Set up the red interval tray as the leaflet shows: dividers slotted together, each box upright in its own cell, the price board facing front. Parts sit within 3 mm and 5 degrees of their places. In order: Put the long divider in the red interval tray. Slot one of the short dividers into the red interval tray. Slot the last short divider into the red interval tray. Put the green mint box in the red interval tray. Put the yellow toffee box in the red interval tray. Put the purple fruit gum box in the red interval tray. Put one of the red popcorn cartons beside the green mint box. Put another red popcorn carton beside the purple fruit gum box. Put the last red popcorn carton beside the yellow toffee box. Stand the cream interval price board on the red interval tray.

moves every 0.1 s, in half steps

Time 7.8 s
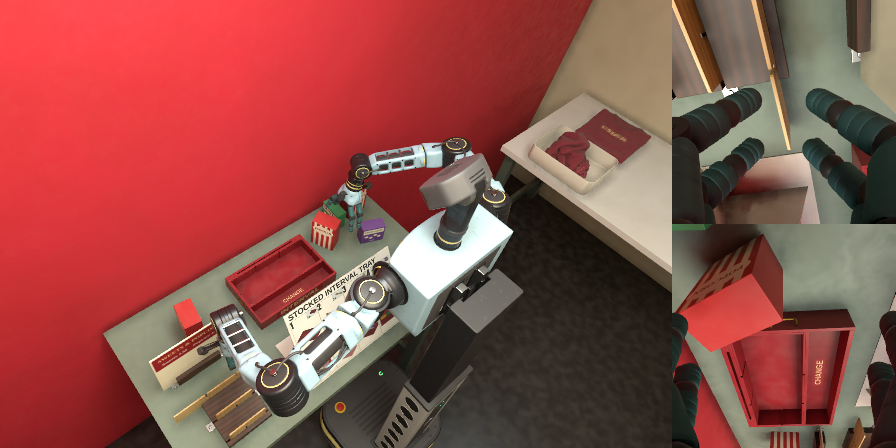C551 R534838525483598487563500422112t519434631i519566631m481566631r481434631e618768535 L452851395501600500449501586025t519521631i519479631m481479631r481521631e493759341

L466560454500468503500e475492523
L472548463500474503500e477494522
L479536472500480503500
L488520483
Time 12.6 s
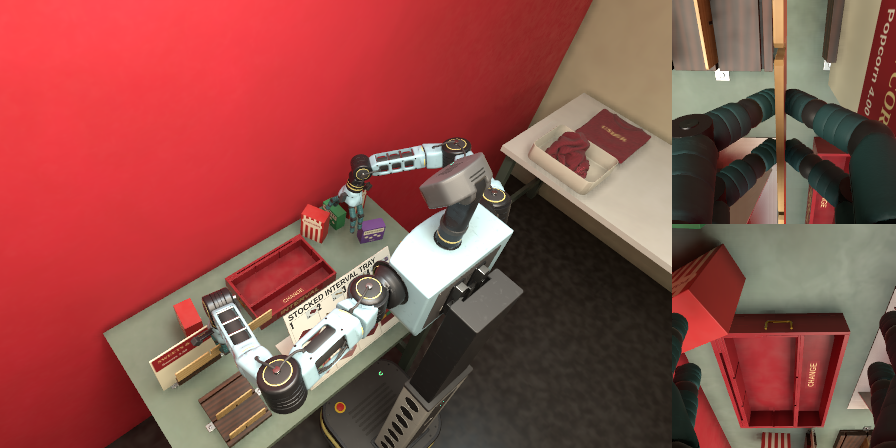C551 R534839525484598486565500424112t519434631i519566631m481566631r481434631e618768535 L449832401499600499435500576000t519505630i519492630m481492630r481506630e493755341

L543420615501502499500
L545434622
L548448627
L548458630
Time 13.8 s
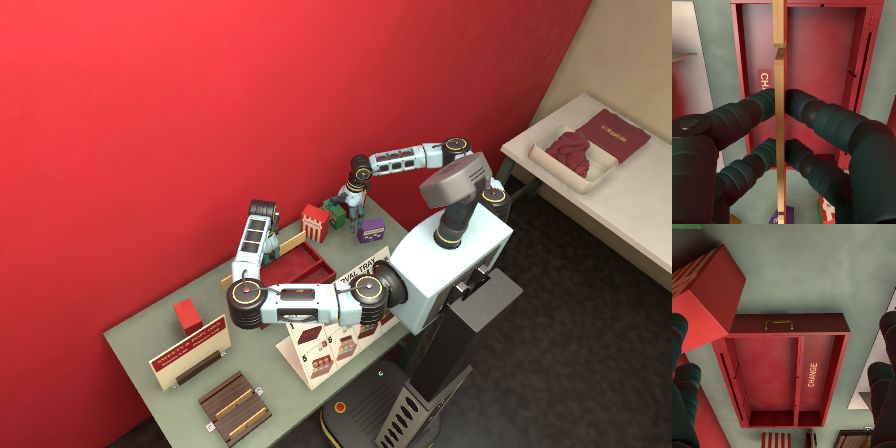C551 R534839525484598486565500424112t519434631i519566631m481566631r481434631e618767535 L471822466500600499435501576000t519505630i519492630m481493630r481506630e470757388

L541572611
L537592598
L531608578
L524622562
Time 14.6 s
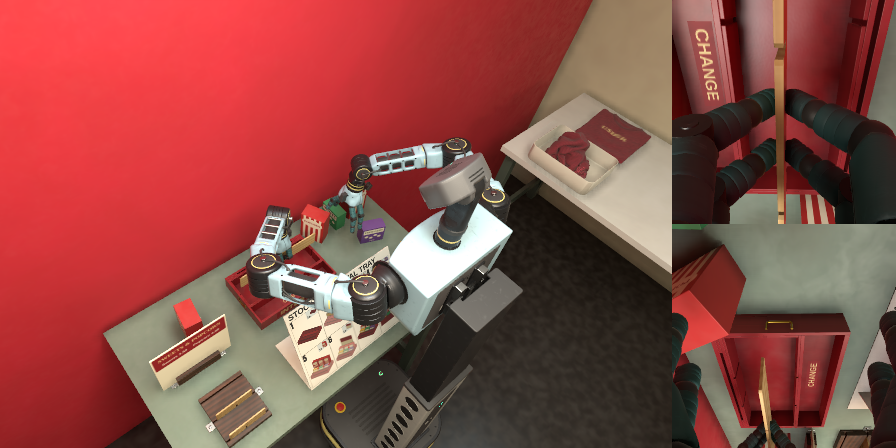C551 R535839525484598486565500424112t519434631i519566631m481566631r481434631e618768535 L479857488501600499435501576000t519505630i519492630m481493630r481506630e477772417

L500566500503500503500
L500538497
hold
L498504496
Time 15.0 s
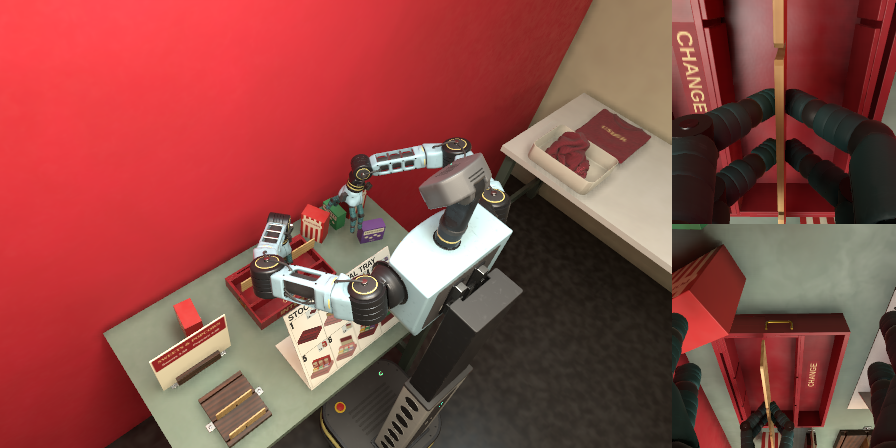C551 R535839525484598486565500424112t519434631i519566631m481566631r481434631e618768535 L479864488500600500435500576000t519505630i519492630m481493630r481506630e479776419

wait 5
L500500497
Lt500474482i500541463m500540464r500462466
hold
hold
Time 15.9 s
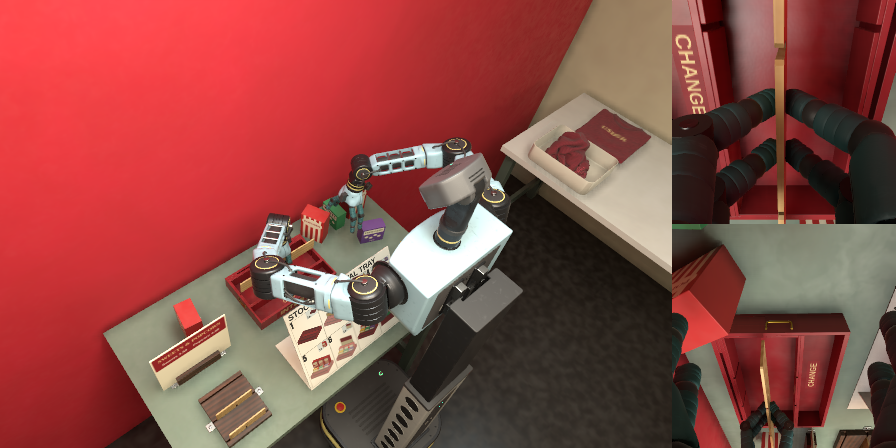C551 R535839525484598486565500424112t519434631i519566631m481566631r481434631e618768535 L479864488500600500435500576000t519505630i519492630m481493630r481506630e479776418

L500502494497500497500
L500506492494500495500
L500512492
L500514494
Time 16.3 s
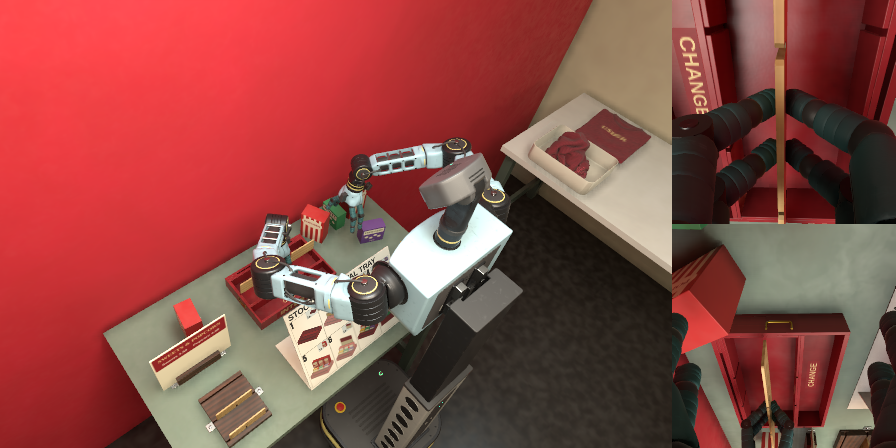C551 R535839525484598486565500424112t519434631i519566631m481566631r481434631e618768535 L479865487502600498435503576000t519505630i519492630m481493630r481506630e480777419

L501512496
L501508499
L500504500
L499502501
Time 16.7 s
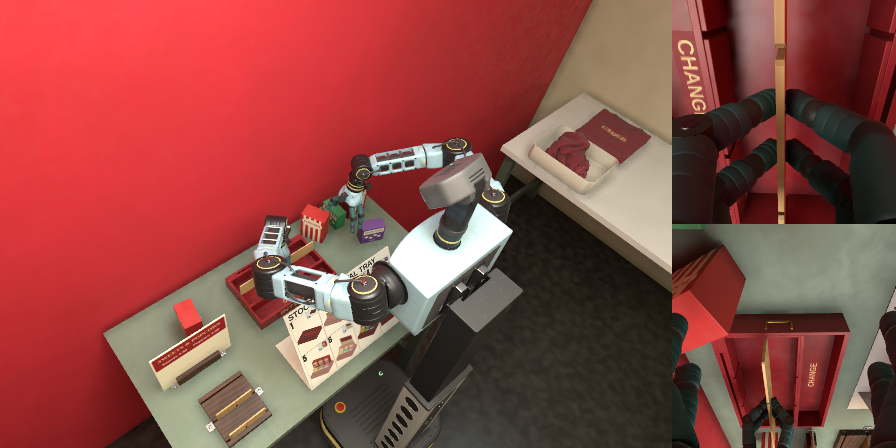C551 R535839525484598486565500424112t519434631i519566631m481566631r481434631e618768535 L478867487502600498435503576000t519505630i519492630m481493630r481506630e480778419

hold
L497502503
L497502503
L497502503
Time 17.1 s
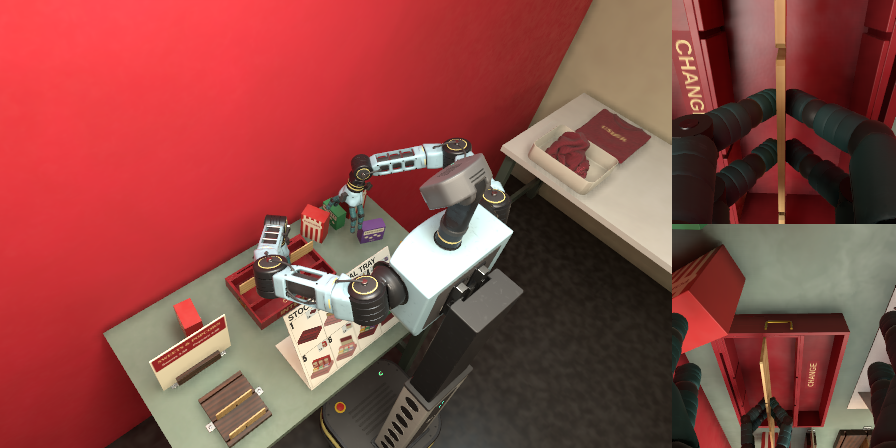C551 R535839525484598486565500424112t519434631i519566631m481566631r481434631e618768535 L478867488502600498436503576000t519505630i519492630m481493630r481506630e481778420

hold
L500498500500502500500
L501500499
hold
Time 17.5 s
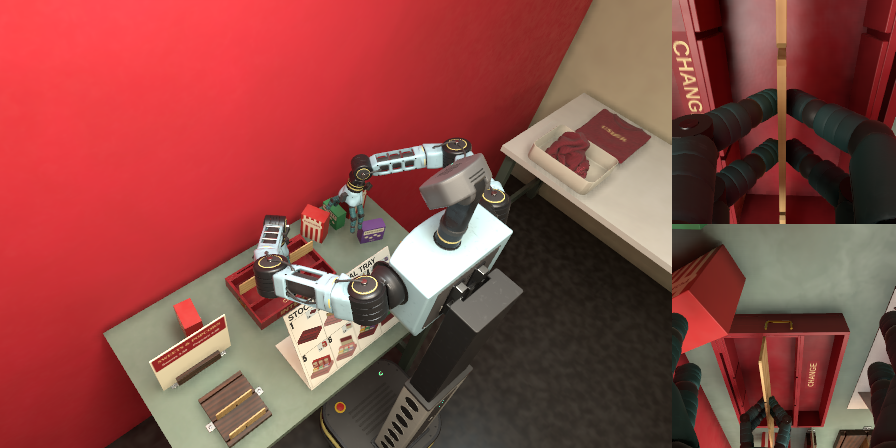C551 R535839525484598486565500424112t519434631i519566631m481566631r481434631e618768535 L478867488503600497436504577000t519505630i519492630m481493630r481506630e481778421

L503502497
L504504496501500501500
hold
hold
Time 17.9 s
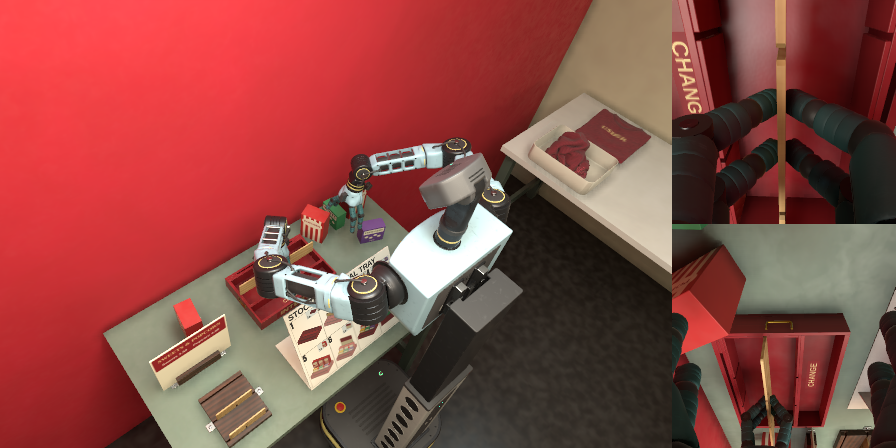C551 R535839525484598486565500424112t519434631i519566631m481566631r481434631e618768535 L478868488502600497436503577000t519505630i519492630m481493630r481506630e481779420

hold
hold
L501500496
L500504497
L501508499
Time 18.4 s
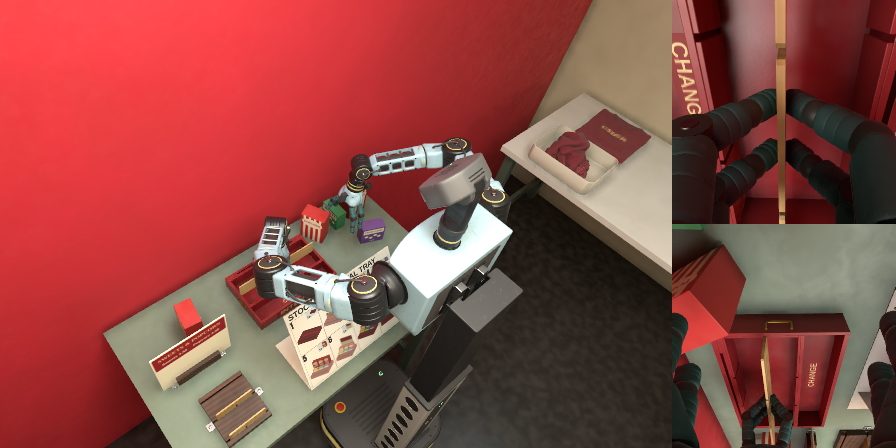C551 R535839525484598486565500424112t519434631i519566631m481566631r481434631e618768535 L478869488502600498436503577000t519505630i519492630m481493630r481506630e481779420

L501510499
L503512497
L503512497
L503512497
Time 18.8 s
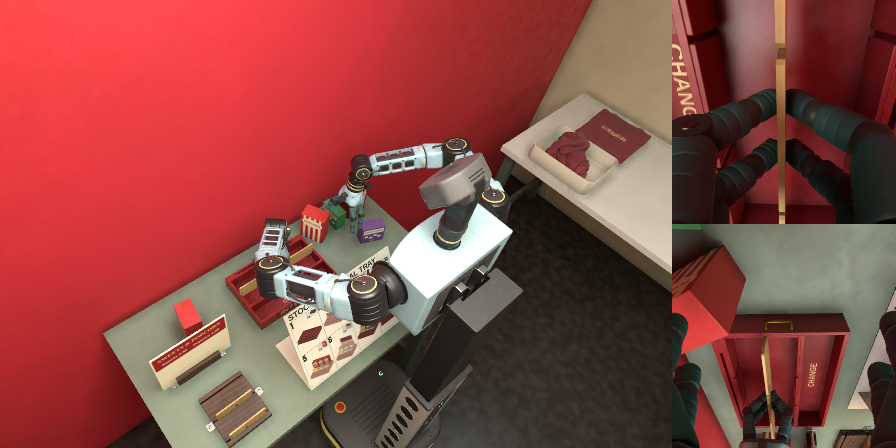C551 R535839525484598486565500424112t519434631i519566631m481566631r481434631e618768535 L478871487502600498436503577000t519505630i519492630m481493630r481506630e482780421

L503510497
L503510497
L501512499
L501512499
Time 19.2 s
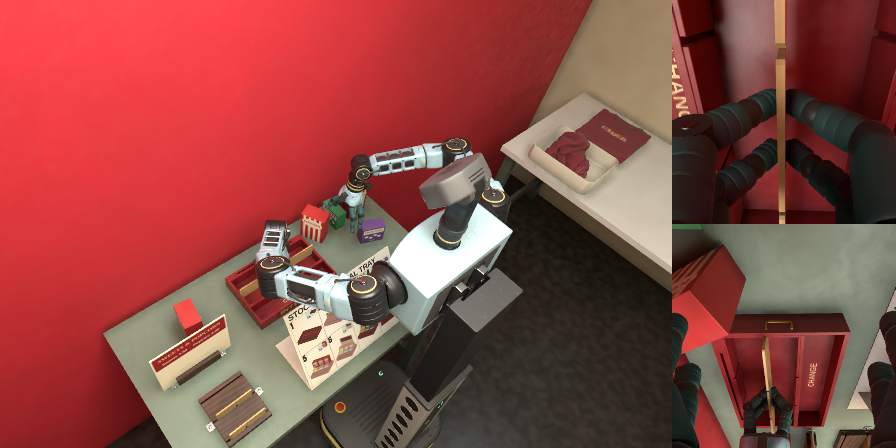C551 R535839525484598486565500424112t519434631i519566631m481566631r481434631e618768535 L478873488502600498436503577000t519505630i519492630m481493630r481506630e483781421

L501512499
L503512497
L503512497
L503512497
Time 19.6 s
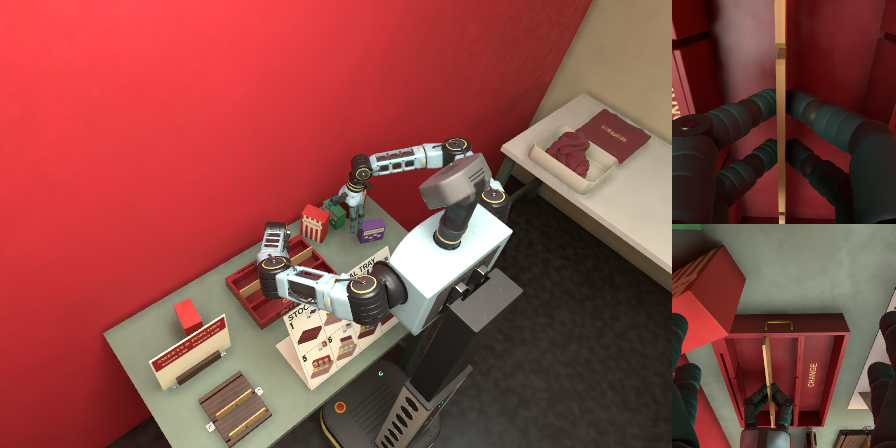C551 R535839525484598486565500424112t519434631i519566631m481566631r481434631e618768535 L478875488502600498436503577000t519505630i519492630m481493630r481506630e484782422

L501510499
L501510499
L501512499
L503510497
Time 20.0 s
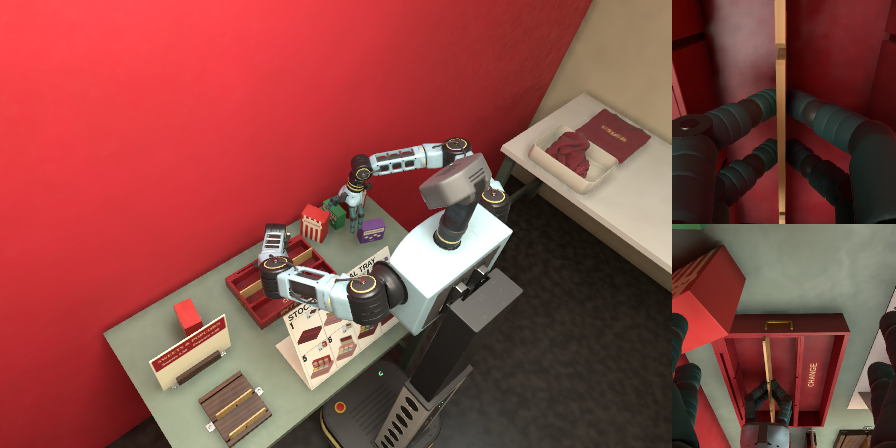C551 R535839525484598486565500424112t519434631i519566631m481566631r481434631e618768535 L478878488502600498436503577000t519505630i519492630m481493630r481506630e485784423

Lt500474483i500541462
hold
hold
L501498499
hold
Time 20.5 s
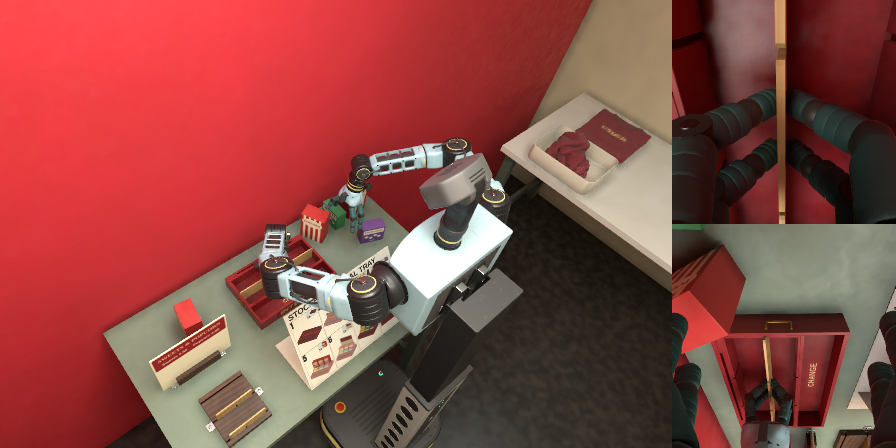C551 R535839525484598486565500424112t519434631i519566631m481566631r481434631e618768535 L478878488502600498436503577000t519505630i519493630m481493630r481506630e485784423

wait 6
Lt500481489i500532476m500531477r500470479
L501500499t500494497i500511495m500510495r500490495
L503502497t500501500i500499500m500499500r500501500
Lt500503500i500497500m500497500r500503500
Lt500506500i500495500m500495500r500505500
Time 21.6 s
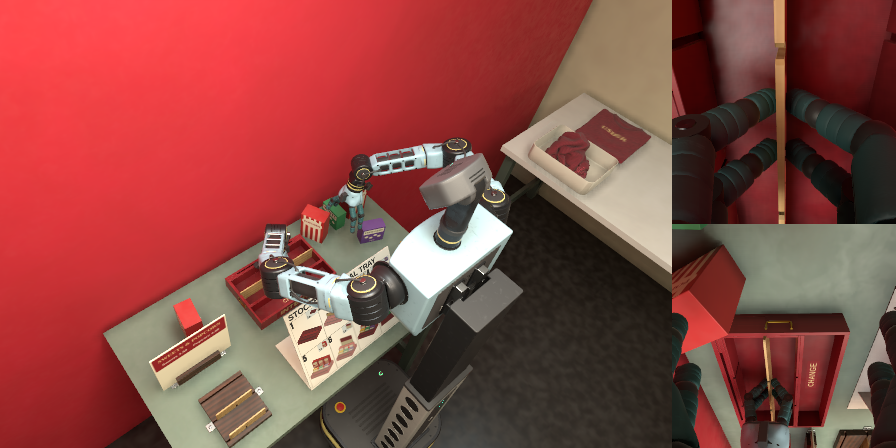C551 R535839525484598486565500424112t519434631i519566631m481566631r481434631e618768535 L478878488502600498436503577001t519508630i519490631m481490630r481508631e485784423

L500502497t500514500i500487500m500487500r500514500
Lt500513500m500489500r500514500
Lt500508500i500493500r500509500
Li500498500m500497500
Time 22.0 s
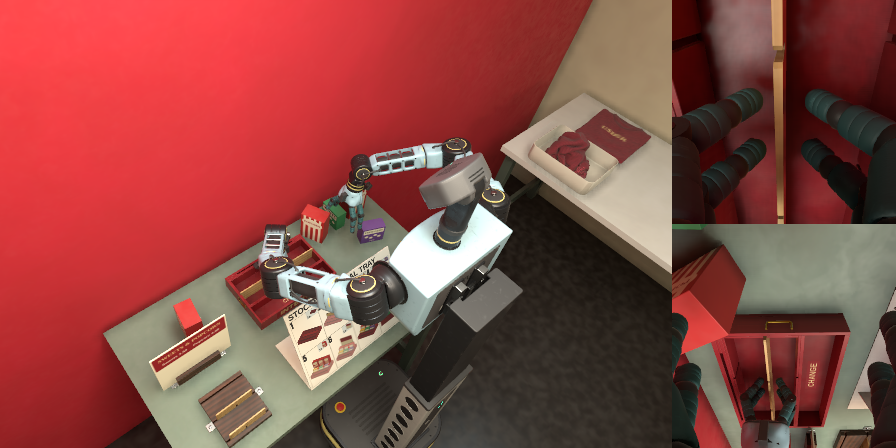C551 R535839525484598486565500424112t519434631i519566631m481566631r481434631e618768535 L478878488502600498436503577026t519521630i519479631m481480630r481521631e485784423

Lt500500501
Lm500500501
hold
L501494499
L503476497
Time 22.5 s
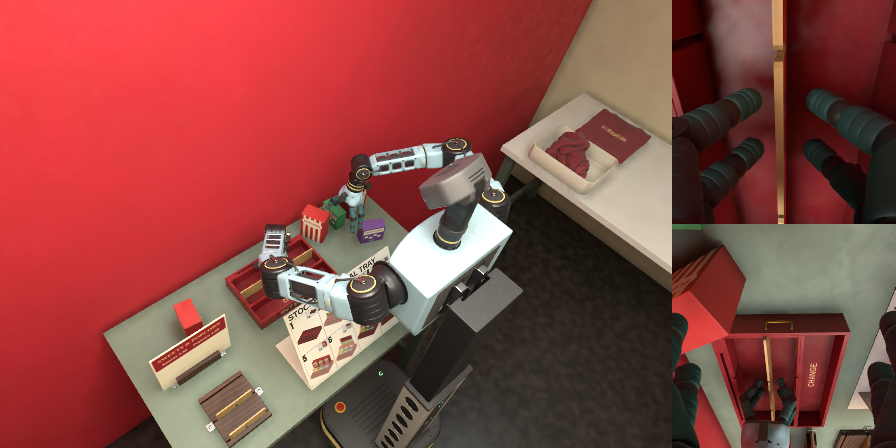C551 R535839525484598486565500424112t519434631i519566631m481566631r481434631e618768535 L478878488502600498436503577026t519521631i519479631m481479631r481521631e485784423

L501454496
L501424493
L500402486
L498386476
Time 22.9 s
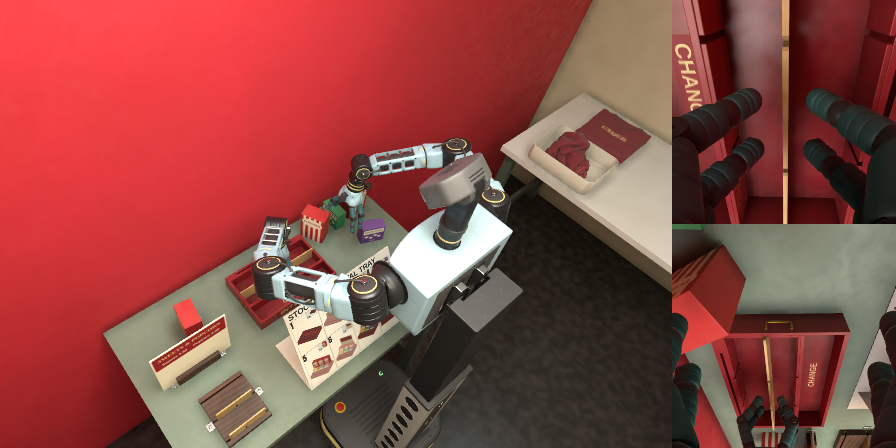C551 R535839525484598486565500424112t519434631i519566631m481566631r481434631e618768535 L478865486502600498436502577025t519521631i519479631m481479631r481521631e480778419

L495382462
L493396444
L489420424
L484456403
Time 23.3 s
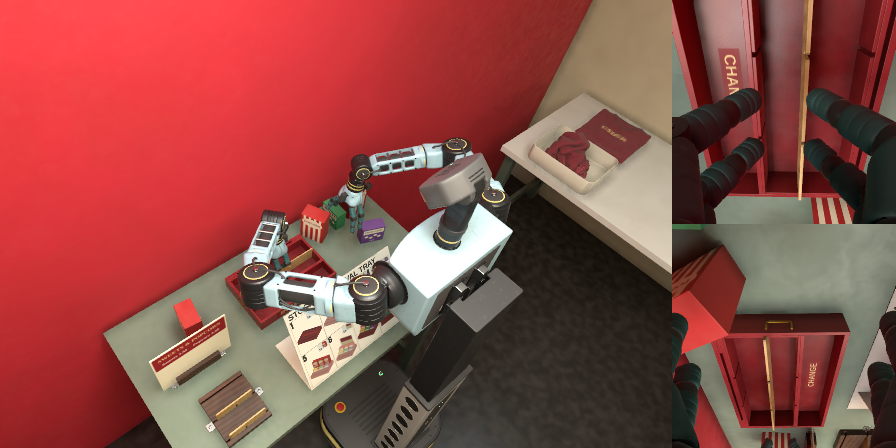C551 R535839525484598486565500424112t519434631i519566631m481566631r481434631e618768535 L476849477501600499436502577025t519521631i519479631m481479631r481521631e474769407

L482484387
L481502375499498499500
L482510368
L480514363
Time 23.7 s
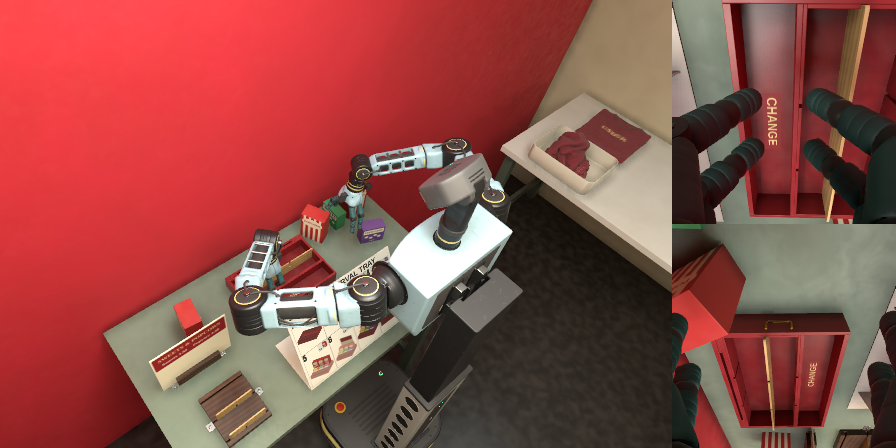C551 R534839525484598486565500424112t519434631i519566631m481566631r481434631e618768535 L473849457501600499435502576025t519521631i519479631m481479631r481521631e471766388

L480516363500500500500
L480516363
L480516366
L480514366
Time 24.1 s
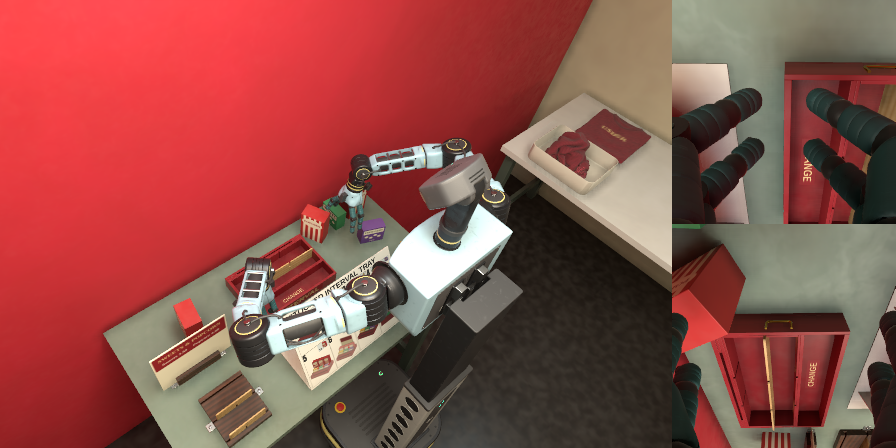C551 R534839525484598486565500424112t519434631i519566631m481566631r481434631e618768535 L469852434501600499435501576025t519521631i519479631m481479631r481521631e475764368

L482514368
L482514368
L482514368500500500500
L480514366
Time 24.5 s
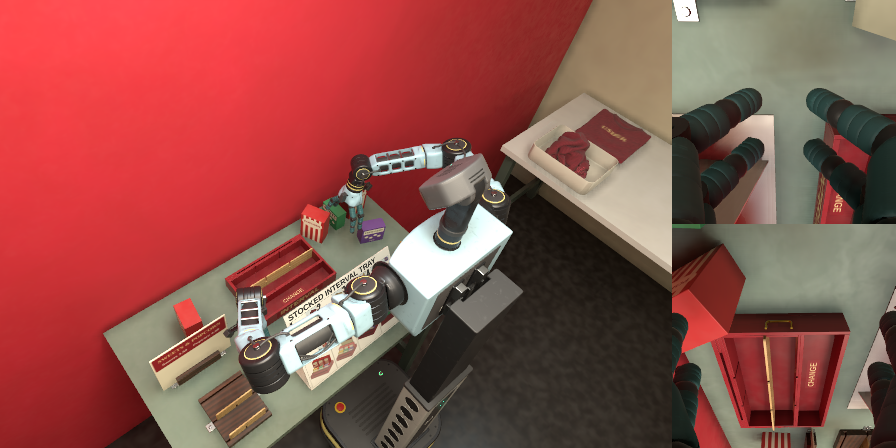C551 R534839525484598486565500424112t519434631i519566631m481566631r481434631e618768535 L466855412501600500436501576025t519521631i519479631m481479631r481521631e483759352

L480514366
L479512368500498503500e556472437
L481514369e555478445
L482516373
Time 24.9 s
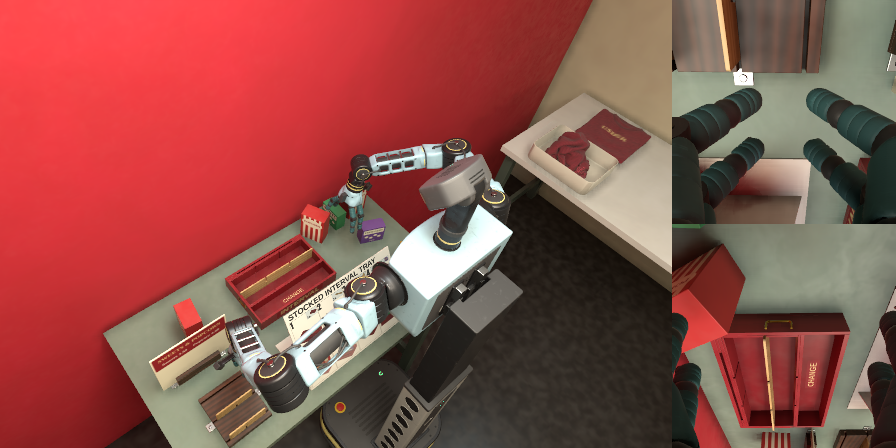C551 R534839525484598486565500424112t519434631i519566631m481566631r481434631e618768535 L462857390501600500435500576025t519521631i519479631m481479631r481521631e493754341

L484518383
L487524406
L491524434
L496518463
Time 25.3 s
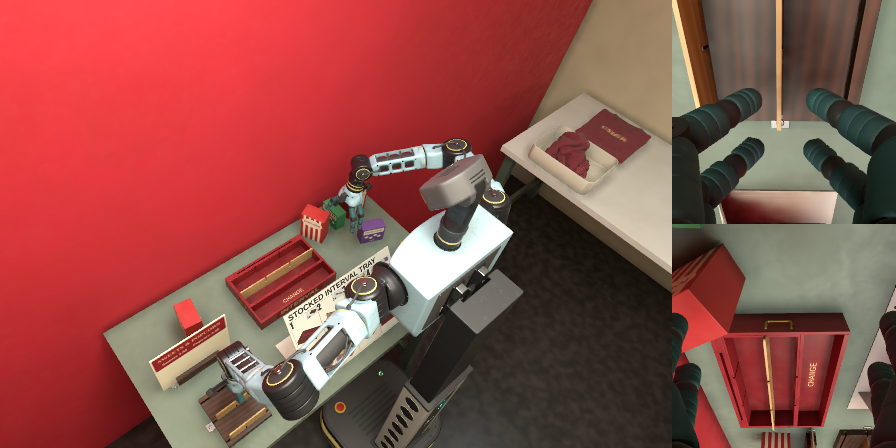C551 R534839525484598486565500424112t519434631i519566631m481566631r481434631e618768535 L459861375501600500435500576025t519521631i519479631m481479631r481521631e498752337

L499508483
hold
hold
hold
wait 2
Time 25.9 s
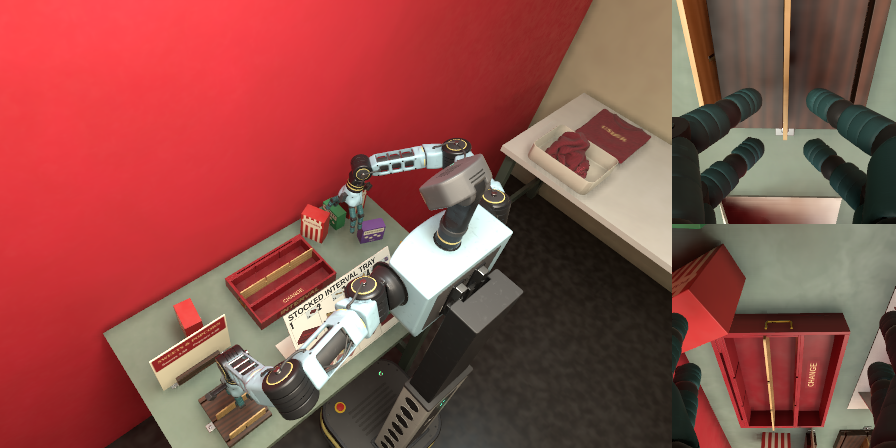C551 R534839525484598486565500424112t519434631i519566631m481566631r481434631e618768535 L459862373500600499435501576025t519521631i519479631m481479631r481521631e498752337

hold
L504498504
hold
hold
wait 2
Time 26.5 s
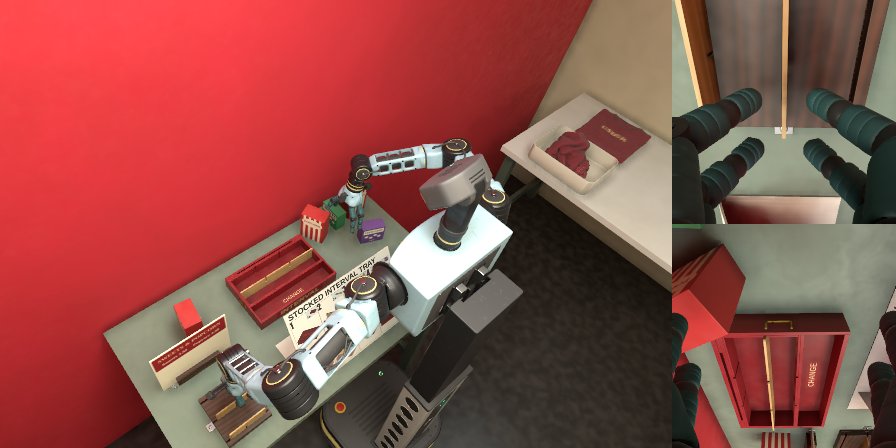C551 R534839525484598486565500424112t519434631i519566631m481566631r481434631e618768535 L459862374500600499435501576025t519521631i519479631m481479631r481521631e497752337

L500516497t500494500i500504501m500506500r500496501
L496534493501500501500
L491558489i500504501
L490572488t500497499i500503499m500504499r500497499
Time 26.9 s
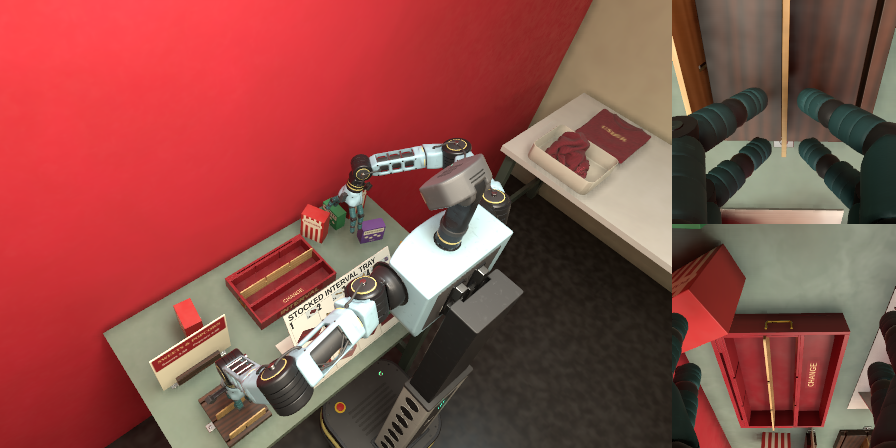C551 R534839525484598486565500424112t519434631i519566631m481566631r481434631e618768535 L458867373500600500435500576017t519516631i519482632m481484631r481518631e495753340

L490570488t500499500i500503500m500501500r500497500
L491556489
L496532493i500501500
hold
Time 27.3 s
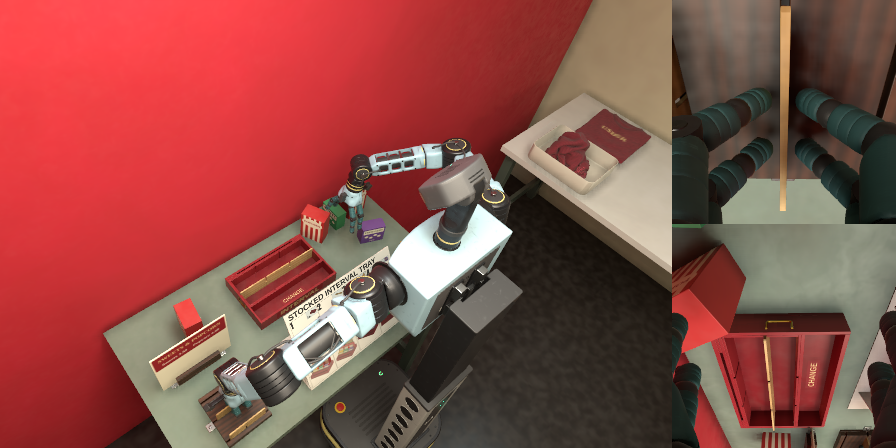C551 R534839525484598486565500424112t519434631i519566631m481566631r481434631e618768535 L456878371500600500435500576013t519515631i519485631m481485631r481515631e489758345

hold
hold
hold
hold
Lt500494500i500505500m500506500r500494500
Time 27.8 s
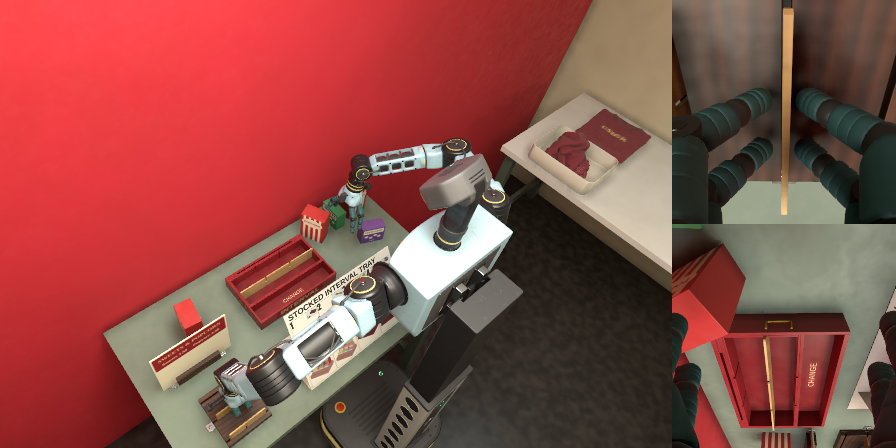C551 R534839525484598486565500424112t519434631i519566631m481566631r481434631e618768535 L456878371500600500435500576013t519515631i519485631m481485631r481515631e488758346

hold
Lt500494500i500505500m500506500r500494500
Lt500494500i500505500m500506500r500494500
Li500505500m500506500r500494500
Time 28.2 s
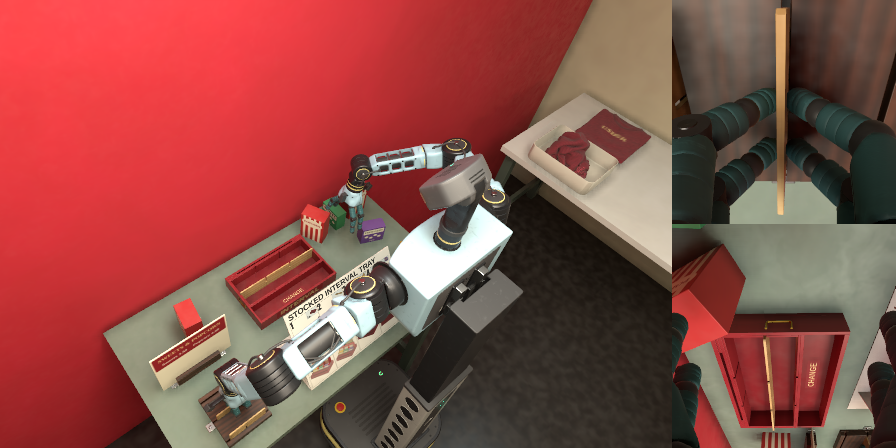C551 R534839525484598486565500424112t519434631i519566631m481566631r481434631e618768535 L456878371500600500435500576001t519508632i519490631m481491632r481508632e488758346

Lt500498499i500501499m500502499r500497499
Lt500487493i500518490m500520489r500482490
Lt500476484i500534476m500535474r500467475
Lt500470478i500542464m500543462r500459463
Lr500460464
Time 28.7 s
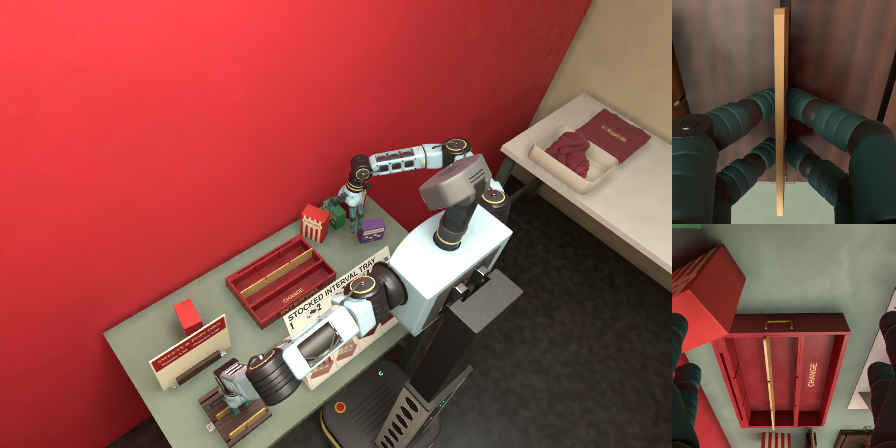C551 R534839525484598486565500424112t519434631i519566631m481566631r481434631e618768535 L456878371500600500435500576000t519505630i519492630m481492631r481506630e488758346

L503488500
L503468500t500472480r500461465
L503442500500500500500
L503416503e547474453
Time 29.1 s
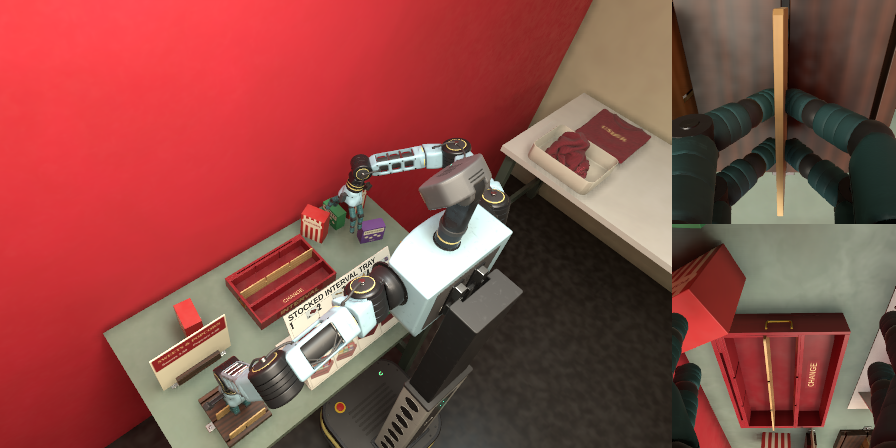C551 R534839525484598486565500424112t519434631i519566631m481566631r481434631e618768535 L456874371500600500435500576000t519505630i519492630m481493631r481506630e491756343

L504396507501504499500
L505378515503506500500
L506370522501510499500
L508366532500514500500
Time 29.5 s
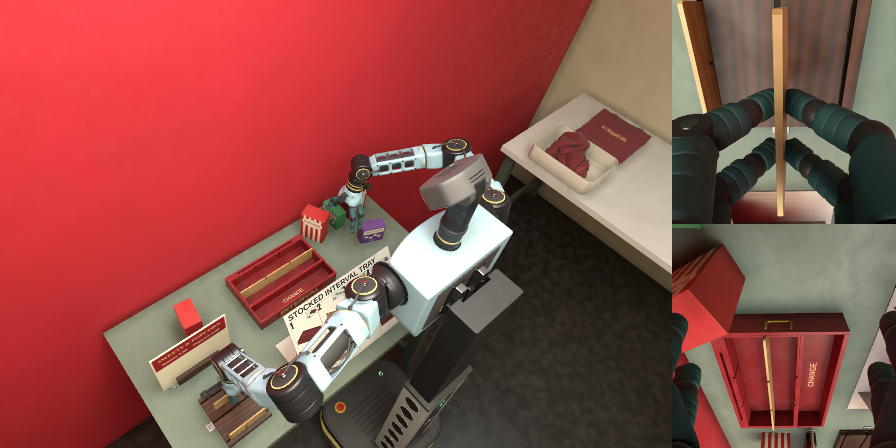C551 R534839525484598486565500424112t519434631i519566631m481566631r481434631e618768535 L456858373500600501437499577000t519505630i519492630m481493631r481506630e501750335

L508368546499520499500
L509374561499526499500e524490487
L511386576501532499500
L513400592501540499500
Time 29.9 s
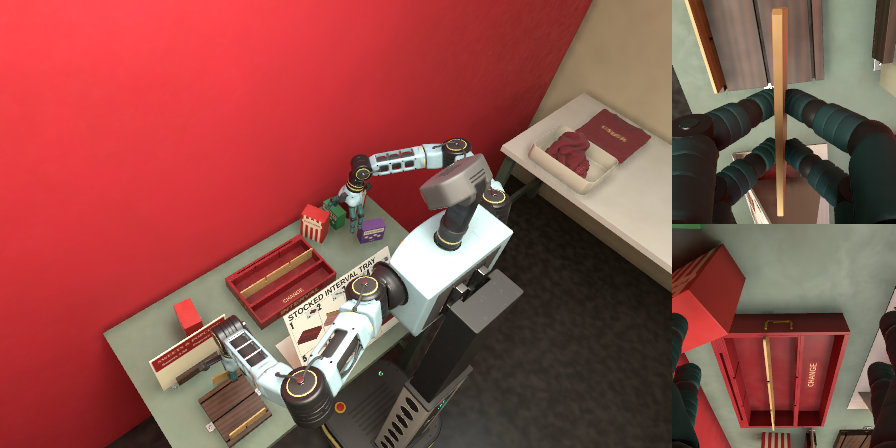C551 R534839525484598486565500424112t519434631i519566631m481566631r481434631e618768535 L457834383499600501448499585000t519505630i519492630m481493631r481506630e506747332

L516418603501544499500
L517436610499546499500
L518456613499548499500
L519472614500548500500
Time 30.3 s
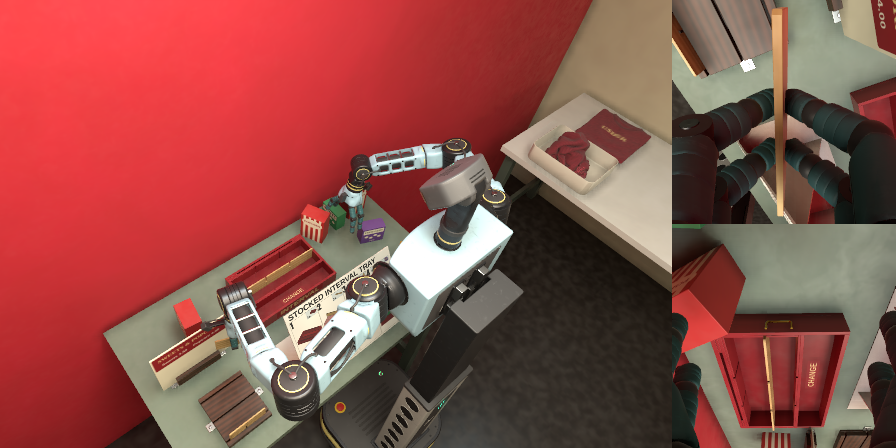C551 R534839525484598486565500424112t519434631i519566631m481566631r481434631e618768535 L459822400500600500472500596000t519505630i519492630m481493631r481506630e499749337

L519484614501548499500
L519494614501548499500
L517502613501548499500
L518508613501548501500
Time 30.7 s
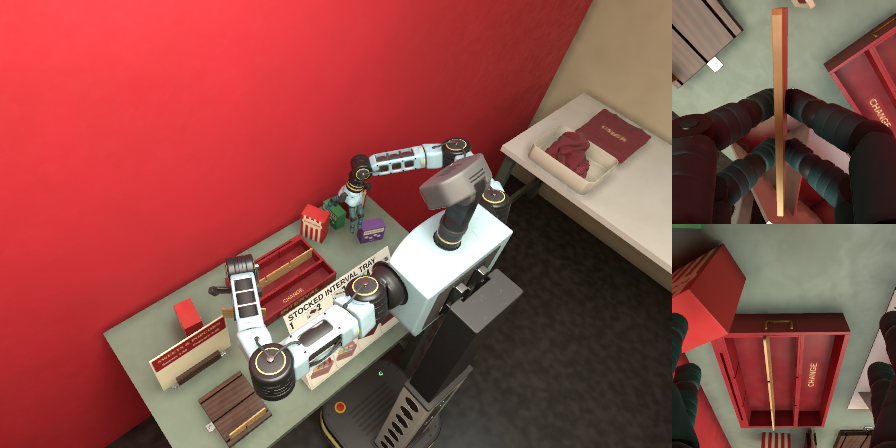C551 R534839525484598486565500424112t519434631i519566631m481566631r481434631e618768535 L462821419501600500499500600000t519505630i519492630m481493631r481506630e486754348

L518514613501548501500
L519520614501546501500
L518524613501546501500
L518530613503546500500
